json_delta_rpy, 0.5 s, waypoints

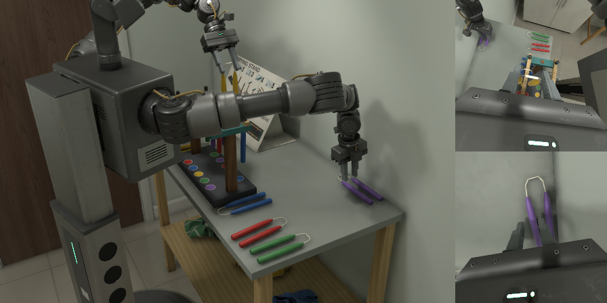R 618 -436 63, 12 -4 -99, 95 -30 12, 29. L 405 -101 418, -19 -63 -76, -96 29 0, 42. Base. Camera -570 -1146 904, 59 65 -48, 72 -69 -4

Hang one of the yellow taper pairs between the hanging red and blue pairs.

{"right": {"position": {"x": 0.0, "y": 0.1, "z": 0.1}}, "left": {"position": {"x": 0.4, "y": 0.5, "z": -108.3}, "rotation": {"roll": 0.1, "pitch": 0.0, "yaw": 0.1}, "grip": 0.30}}
